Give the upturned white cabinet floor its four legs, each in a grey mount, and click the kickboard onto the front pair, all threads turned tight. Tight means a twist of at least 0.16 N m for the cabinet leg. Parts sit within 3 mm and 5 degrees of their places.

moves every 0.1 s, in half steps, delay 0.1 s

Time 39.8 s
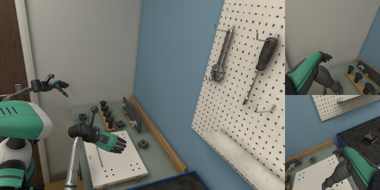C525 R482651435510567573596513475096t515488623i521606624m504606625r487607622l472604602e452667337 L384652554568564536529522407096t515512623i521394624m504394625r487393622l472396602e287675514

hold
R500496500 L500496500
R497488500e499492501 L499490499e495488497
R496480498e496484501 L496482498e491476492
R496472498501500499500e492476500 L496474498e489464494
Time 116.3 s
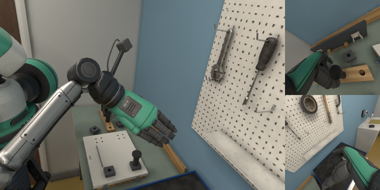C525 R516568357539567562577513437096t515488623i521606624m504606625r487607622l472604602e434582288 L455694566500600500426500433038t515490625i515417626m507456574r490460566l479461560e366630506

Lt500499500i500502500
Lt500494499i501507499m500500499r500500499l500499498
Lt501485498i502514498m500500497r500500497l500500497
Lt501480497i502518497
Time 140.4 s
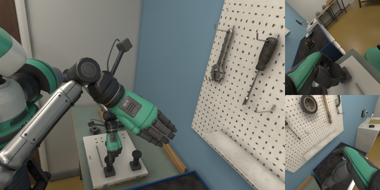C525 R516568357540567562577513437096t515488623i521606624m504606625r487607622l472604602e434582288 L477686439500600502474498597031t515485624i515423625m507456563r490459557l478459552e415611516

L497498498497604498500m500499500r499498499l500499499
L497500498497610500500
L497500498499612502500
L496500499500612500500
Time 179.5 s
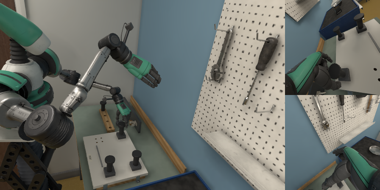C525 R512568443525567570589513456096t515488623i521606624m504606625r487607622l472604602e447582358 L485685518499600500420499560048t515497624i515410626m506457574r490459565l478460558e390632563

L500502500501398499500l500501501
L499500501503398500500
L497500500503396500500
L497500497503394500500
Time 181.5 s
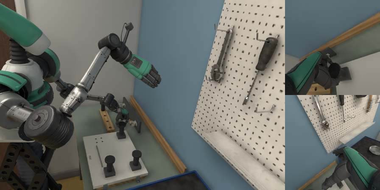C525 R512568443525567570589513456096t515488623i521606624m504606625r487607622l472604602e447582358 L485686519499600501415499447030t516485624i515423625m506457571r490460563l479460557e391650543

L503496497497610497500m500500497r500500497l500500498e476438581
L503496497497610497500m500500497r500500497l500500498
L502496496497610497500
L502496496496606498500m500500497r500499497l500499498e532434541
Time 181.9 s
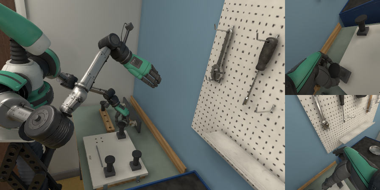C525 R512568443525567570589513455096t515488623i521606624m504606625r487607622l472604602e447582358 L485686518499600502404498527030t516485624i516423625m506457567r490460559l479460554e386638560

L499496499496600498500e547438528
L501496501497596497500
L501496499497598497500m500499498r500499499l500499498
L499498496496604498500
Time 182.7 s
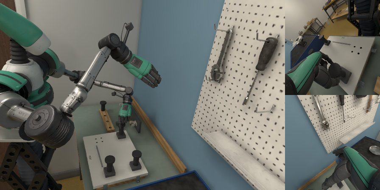C525 R512568443525567569589513455096t515488623i521606624m504606625r487607622l472604602e447582358 L484686518501600500525499597031t515485624i516423625m506455563r490458556l478458551e411628555

L496498498501610501500
L493500498501602501500
L494500500501588501500t501483498i501515498r500499500
L498498504500552503500t500494500i500505500
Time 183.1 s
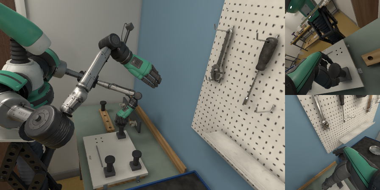C525 R512568443525567570589513455096t515488623i521606624m504606625r487607622l472604602e447582358 L484687518501600500586499552031t515486624i516424625m506455562r490458556l478458551e427621541

L501498504500512503500t500501500i500499500r500501500
L501496504501466501500t500501500i500499500r500501500
L500496500501430501500t500501500i500498500e474510543
L499496501500408503500t500502500i500498500
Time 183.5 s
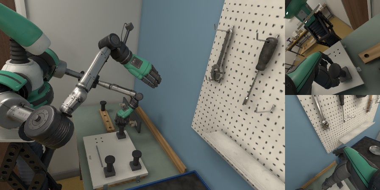C525 R512568443525567570589513456096t515488623i521606624m504606625r487607622l472604602e447582358 L484686519500600500584500554035t515488624i516421626m506455562r490458556l478458551e429620538

L499496499500394503500t501505500i500494500m500501502r500500501l500501501
L499496499500388503500t501509500i500490500m500501506r500502503
L499496499500388500500t500507500r500501506l500501504
L501498499500388500500m500500506r500501504e409508569
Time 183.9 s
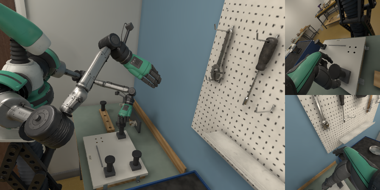C525 R512568443525567570589513456096t515488623i521606624m504606625r487607622l472604602e447582358 L484686518499600501521499598045t516495625i516413626m506456566r490460558l478459552e416625552

L501498499499390501500m500500506r500500503l501501506
L501498499497394500500r500500502
L501498499500400500500i499499500m500500503r500500502l501501504
L501498499500402500500r500500502e443516514
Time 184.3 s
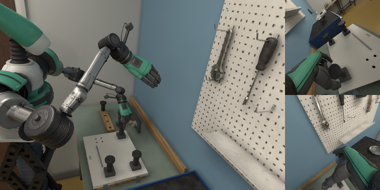C525 R512568443525567570589513456096t515488623i521606624m504606625r487607622l472604602e447582358 L485686518499600501445499583049t515497624i516410626m506456573r490460563l479461558e398626564

L501500499499400499500r500500502e444552486
L501500501500396500500r500500502e452576462
L500500506503392500500e470574449
L497502506503390500500
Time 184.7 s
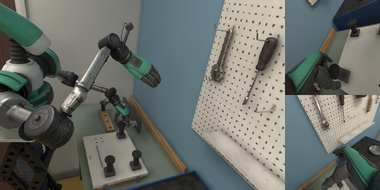C525 R512568443525567570589513456096t515488623i521606624m504606625r487607622l472604602e447582358 L485685518499600499403499523049t515497624i515409626m506456574r490460565l479461560e387635562

L499500501503388500500
L497502500503388500500t500495500i500503500
L497502497503388500500
L499502499503394503500i500503500
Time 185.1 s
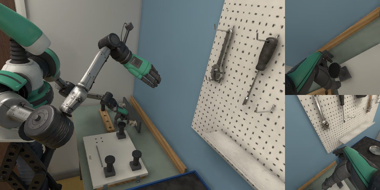C525 R512568443525567570589513455096t515488623i521606624m504606625r487607622l472604602e447582358 L484686518500600499417500444046t515494624i515411626m506456574r490460566l479461560e388648548

L500500500503404503500t500496500i500503500
L500500500503430503500t500496500i500503500
L499500499501466501500t500496500i500503500
L499500501501490501500t500496500i500503500
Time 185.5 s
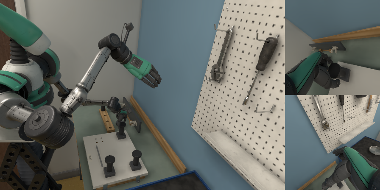C525 R512568443525567570589513455096t515488623i521606624m504606625r487607622l472604602e447582358 L485686518500600500464500407039t515490624i515415626m506456574r490460566l479461560e398654530

L499500501i500504500
Lt500497500i500504500
Lt500502500i500504500
L500500500500502500500i500505500
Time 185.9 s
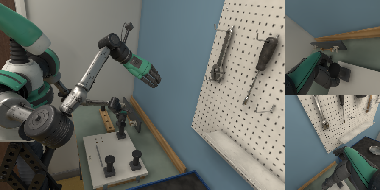C525 R512568443525567570589513455096t515488623i521606624m504606625r487607622l472604602e447582358 L484686519500600500466500406034t515487624i515419626m506456574r490460566l479461560e399654529

L500500500500528500500i500505500e484496530
L501498501500562500500t500499500i500501500
L501498501499588499500t500492500i501506499l500500499
L503498500499602499500t501484498i502514497m500500497r500500497l500500498e449470589
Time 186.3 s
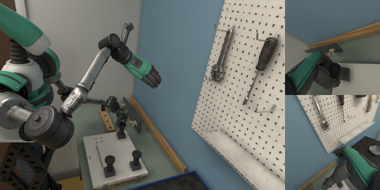C525 R512568443525567570589513456096t515488623i521606624m504606625r487607622l472604602e447582358 L485686519499600500439500421034t515489624i515422626m506456574r490460566l479461560e396653535

L503496500499608499500t501479497i503520496l501500497
L504496499497612497500i502519496m500500497r500500497
L504496496497612497500t500479496i502521495m500500497r500500497l501499497
L502496496497610497500m500500497r500500497
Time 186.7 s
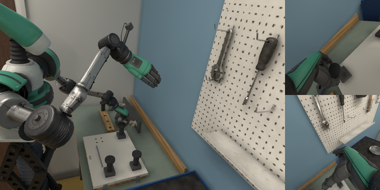C525 R512568443525567570589513456096t515488623i521606624m504606625r487607622l472604602e447582358 L485686518499600501400499491031t516486624i515424625m506456570r490460562l479461557e387644553

L500496494497608497500m500500497r500500497l500500498e517432555
L502496496497604497500i502521496m500500497r500499497l500500498e539424546
L500496500496600498500e551440524
L501496501496600498500t501479497m500500497r500499498l500499498
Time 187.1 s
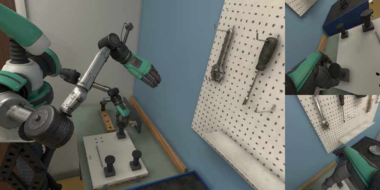C525 R512568443525567570589513455096t515488623i521606624m504606625r487607622l472604602e447582358 L485687518499600502423498564031t515486624i515424625m506456566r490460559l479460554e390630565

L501496499497602497500
L499496496499606499500
L497498497499610499500m500499498r500499499l500499499
L496498498497612500500
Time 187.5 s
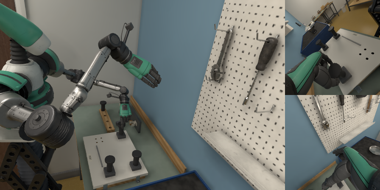C525 R512568443525567569589513455096t515488623i521606624m504606625r487607622l472604602e447582358 L484687518500600501490499600031t515486624i515424625m506456564r490459557l479460552e403628560

L496498498499612501500
L497500497500612500500r499499499e586468428
L496500498500606500500
L494500500501596501500
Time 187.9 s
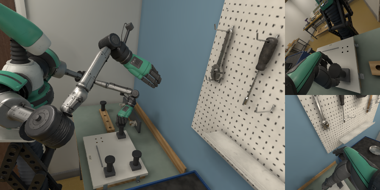C525 R512568443525567569589513455096t515488623i521606624m504606625r487607622l472604602e447582358 L484687518501600500567500575032t515487624i515425625m506455562r490458556l478459551e422624546

L496500501501572501500t500488499i501511498
L500498503501534501500t500499500i500501500
L503496503501494501500t500501500i500499500
L501496504501454501500t500501500i500498500
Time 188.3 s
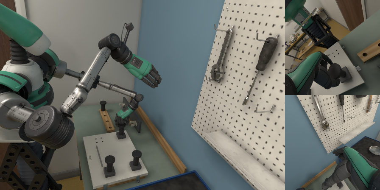C525 R512568443525567570589513455096t515488623i521606624m504606625r487607622l472604602e447582358 L484687518500600500590500543034t515488624i514424626m506455562r490458556l478459551e430620537

L499496501501422501500t500501500i500498500
L500496500500402503500t500502500i500498500e440522565
L500496500499392501500t500507500i500491500m500501504r500500502l500501502
L499498499500390500500t500509500i500488500m500501506r500502506l500501503
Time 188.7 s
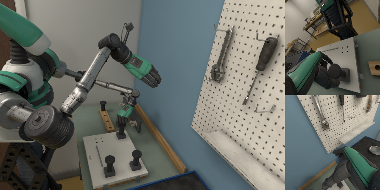C525 R512568443525567570589513456096t515488623i521606624m504606625r487607622l472604602e447582358 L484686518499600501551500586038t515490624i514420626m506455563r490458556l478459551e422624545

L500498497500388500500t500505500m500500506r500500505e407518570
L502498496499388501500i501496500m500500506r500501503l501501505
L501498499499390501500m500500505r500500502
L503498500500394500500m500501504r500500502l501501504
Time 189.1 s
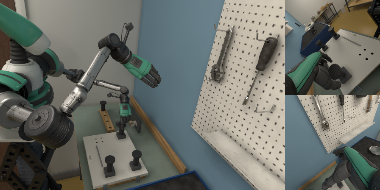C525 R512568443525567570589513456096t515488623i521606624m504606625r487607622l472604602e447582358 L484686518499600501471499596049t515497624i515410626m506456571r490459562l478460556e404627560

L501498499499398499500r500500502l500500502e435508524
L501498499499400499500r500500502e439542496
L500500500500398500500m500500501r500500502l500500501e448570466
L500500503503394500500e463572453
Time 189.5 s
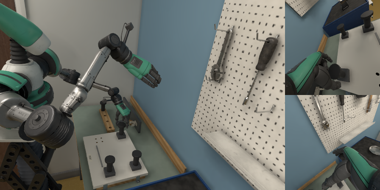C525 R512568443525567570589513456096t515488623i521606624m504606625r487607622l472604602e447582358 L485686518499600500413499549048t515497624i515409626m506457574r490459564l478461559e390631565

L498500504503390500500r500501501
L499500501503388500500r500501501
L497502500503388500500t501498500i500501500
L499502499503388500500t501496500i500503500
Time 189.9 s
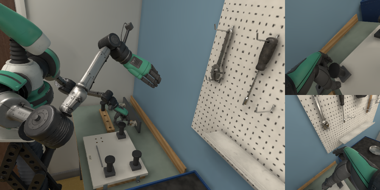C525 R512568443525567570589513455096t515488623i521606624m504606625r487607622l472604602e447582358 L484686518499600499404499471048t515497624i515410626m506457574r490460566l478461560e385645553

L499502499503390500500t500496500i500504500
L500500500503398500500t500496500
L500500500503416503500t500496500i500504500
L500500500503450503500t500496500
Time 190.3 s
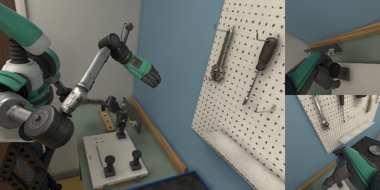C525 R512568443525567570589513455096t515488623i521606624m504606625r487607622l472604602e447582358 L484686519500600499452499412042t515492624i515413626m506457574r490460566l478461560e394654534

L500498500503482500500t500496500i500504500
Lt500496500i500504500
Li500504500
Lt500497500i500504500
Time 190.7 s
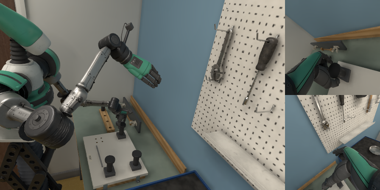C525 R512568443525567570589513455096t515488623i521606624m504606625r487607622l472604602e447582358 L484686519500600500466500406035t515488624i515419626m506457574r490460566l478461560e398654528

Lt500497500i500505500
L501500499t500501500i500505500
Lt500495499i500505499m500500499
Lt501487498i501512498m500500497r500500497l501500498
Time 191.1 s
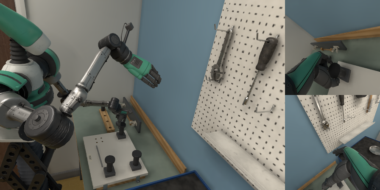C525 R512568443525567570589513455096t515488623i521606624m504606625r487607622l472604602e447582358 L484686519500600500465500406033t515488624i515422626m506457574r490460566l478461560e398654528

Lt502479497i502518497
L500498500500532500500t501479497i502519497m500500497r500500497l501500497e484496533
L503498500499576499500t501478497i502521496m500500497r500500497
L501498501499602499500m500500497r500500497l501500497
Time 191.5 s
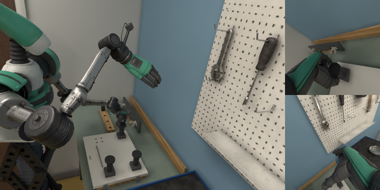C525 R512568443525567570589513455096t515488623i521606624m504606625r487607622l472604602e447582358 L485686518500600500450500413030t515485624i515422626m506457571r490460563l479461557e397654530

L501498501499610499500t501479496m500500497r500500497
L503498500499610499500m500500497r500500497l500500498e460452593
L504498499499610499500m500500497r500499497l500500498
L504496499497608497500
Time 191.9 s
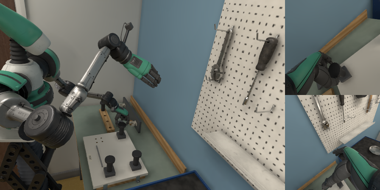C525 R512568443525567570589513456096t515488623i521606624m504606625r487607622l472604602e447582358 L485687518499600501403499477030t515485624i515422625m506456567r490460559l479461554e387647549

L503496497497606497500m500500497r500499498l500499498
L502496496497604497500e520444543
L502496496497600497500e538438536
L501498499497600497500m500499499r500499499l500499499
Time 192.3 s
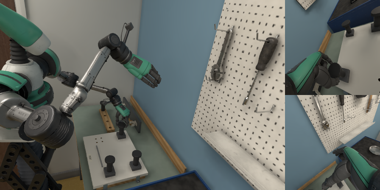C525 R512568443525567570589513455096t515488623i521606624m504606625r487607622l472604602e447582358 L485687517499600501415498552030t515485624i515423625m506456563r490459557l479460552e388635562

L500498500497602497500
L499498496496596498500
L499498496496574498500m500499500r499498499l500499500
L499498496497556500500e545494478
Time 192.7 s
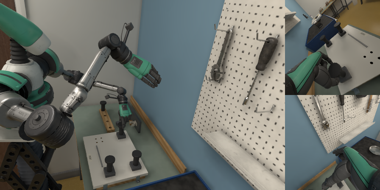C525 R512568443525567569589513455096t515488623i521606624m504606625r487607622l472604602e447582358 L485687518500600501469499595031t515485624i515423625m506455563r490458556l478459551e399630560

L496500496499550499500
L496500496499548499500
L497500497499548501500
L497500497499548501500
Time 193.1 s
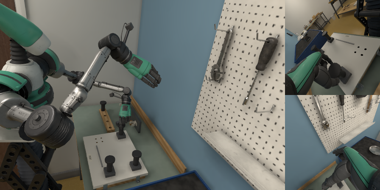C525 R512568443525567570589513455096t515488623i521606624m504606625r487607622l472604602e447582358 L484687518500600501505499600031t515485624i515423625m506455563r490457556l478458551e407629556

L497500497499548501500
L496500498499548501500
L496500498500550500500
L496500498500550500500
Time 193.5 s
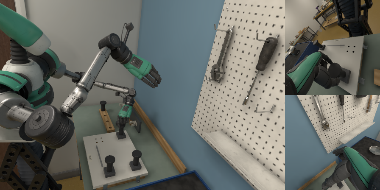C525 R512568443525567570589513455096t515488623i521606624m504606625r487607622l472604602e447582358 L484687518500600500540499592031t516485624i514423625m506455563r490457556l478458551e416628550

L496500498499548501500
L494500500499544501500t497479496
L494500500500532503500
L494500500500522503500
